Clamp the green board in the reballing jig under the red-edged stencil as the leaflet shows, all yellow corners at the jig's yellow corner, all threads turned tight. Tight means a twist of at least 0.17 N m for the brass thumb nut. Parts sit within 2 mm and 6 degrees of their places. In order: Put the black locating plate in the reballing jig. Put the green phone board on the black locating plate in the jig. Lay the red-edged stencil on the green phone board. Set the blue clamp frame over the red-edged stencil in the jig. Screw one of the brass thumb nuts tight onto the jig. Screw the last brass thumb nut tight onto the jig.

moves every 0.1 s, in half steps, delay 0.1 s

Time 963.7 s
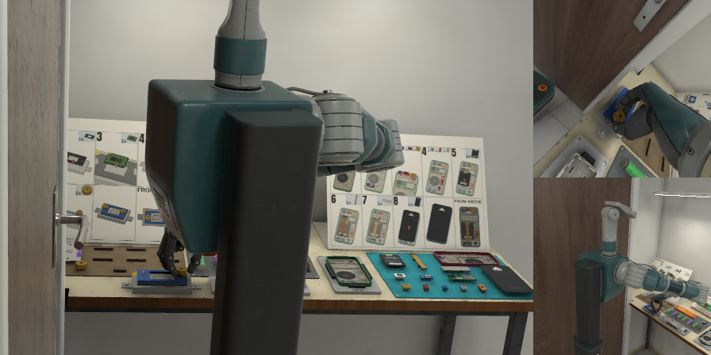C517 R469680667496600498408496461020t515528625i524563626m506564626r490540566l479539560e562602651

Rt500505498i500497498m500497498
Rt501515495i499493497m499493496r500501498l500501498
R500500498t502524492i498490496m499490495r500500497l501500497
R498498498500502500500t503525491i498488496m499489495r500500497l501501497
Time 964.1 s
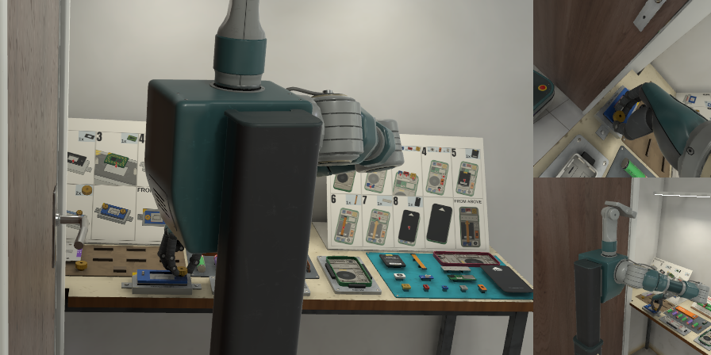C517 R469680667497600498408496461017t515530624i524562625m506562625r490541564l479539558e561602651

R498498498500518500500m500489495r500500497l501501497
R498498496502538500500r500500497
R498498496502548498500t503523492r500500497l500500498
R498498498500548498500m499488495r500500497l500500498
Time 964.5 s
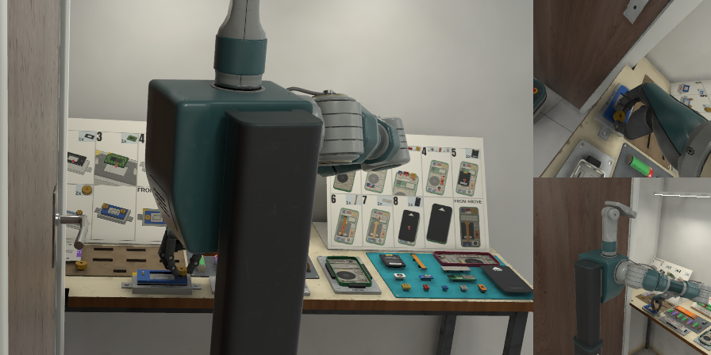C517 R469680667497600499401497483016t512531624i524560625m507563625r490540561l479540555e565599650

R498498500500548500500
R500498498502548500500t508523492r500501497l500501498
R500498498500548500500
R498498498500550500500t511523492m500487494l500501498
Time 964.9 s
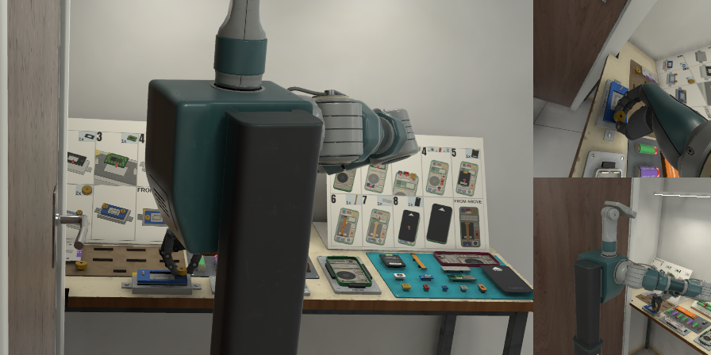C517 R469680667497600500402497517015t509531623i525560625m506563625r490541557l478541552e568597649

R498498498500550500500
R498498498502550500500t513523492r499501499
R498498496502550500500
R498498494502548500500t515524492i497488496m499488495r500502499
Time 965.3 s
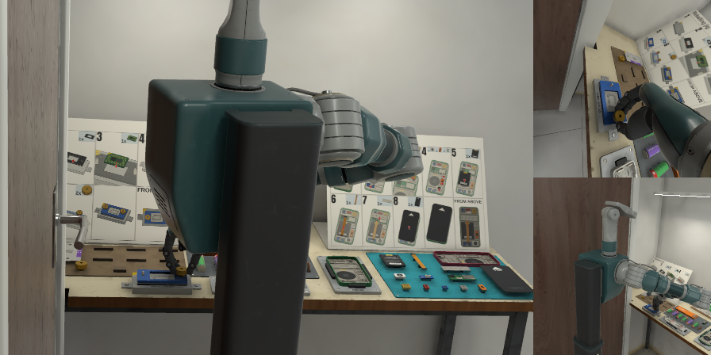C517 R469680667497600502414496551016t511531624i525560625m507562625r490542556l478542551e570606645

R498498496500548500500
R498498498500550498500
R498500498500550498500
R498500500502550500500e474528499
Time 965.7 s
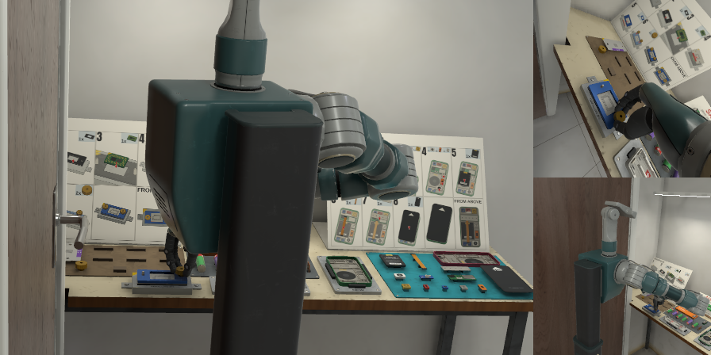C517 R468680667497600502437497578012t521534624i524558625m506563626r490543556l478542551e567614643

R502500502502550498500t500519492m499484493
R506500500502546498500t492514494i498492497m499486494
R508500496500528498500
Rm500488495
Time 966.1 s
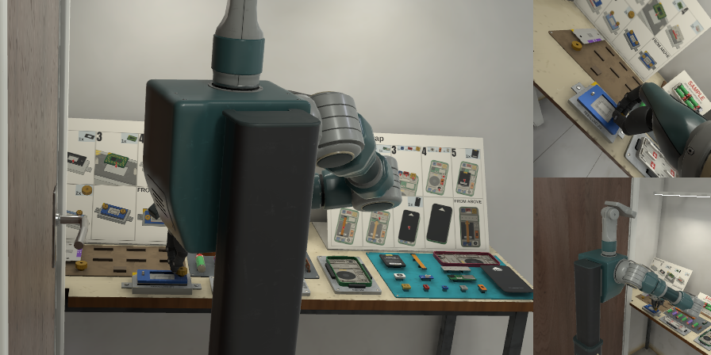C517 R468680667497600504463496593000t525545620i523555624m505561625r490543556l478542551e562619643

Ri499492497m500487495
Rt493511496
Rt495510496
Rt493503499i499497499m500492496r500499502l500499501
R510504498t491489502i500507500m501502498r500499503l500499503
Rt490479504i501514501m501509499r500498508l501498507
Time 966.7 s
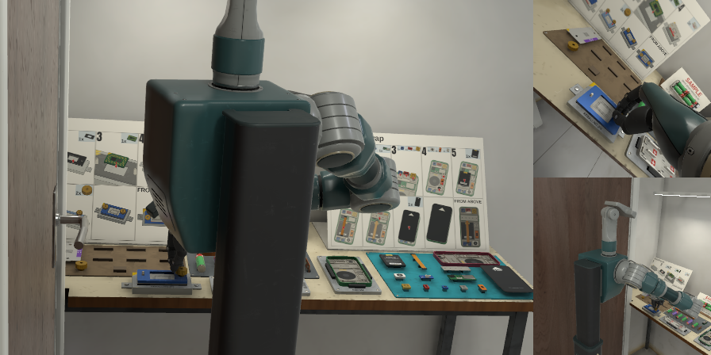C517 R468679667497600504464496593000t526545620i523556624m506561626r490542557l478541552e562619643

R510504498500494496500t489476505i501514501m500510500r500499505
R510506498498464496500t487475505
R508510498498432498500t486481501i500503500m500502500r500500502l500500502
R502502498500416500500t496496500l500500502e542442509
